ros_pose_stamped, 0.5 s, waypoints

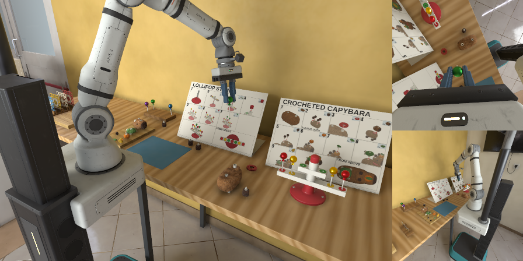R 446 -307 308, -15 -22 -96, -89 46 3, 24. Base. Camera -457 -675 631, 79 45 -43, 49 -87 -1
pose: {position: {x: 0.4458, y: -0.3070, z: 0.3085}, orientation: {x: 0.517, y: -0.846, z: 0.055, w: 0.120}}
gripper: {position: 0.0235}
base: {forward: 0.0000, left: 0.0000, turn_left: 0.000}

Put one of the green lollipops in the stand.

pose: {position: {x: 0.4043, y: -0.4548, z: 0.3179}, orientation: {x: 0.454, y: -0.881, z: 0.046, w: 0.127}}
gripper: {position: 0.0004}
base: {forward: -0.0001, left: 0.0000, turn_left: 0.000}
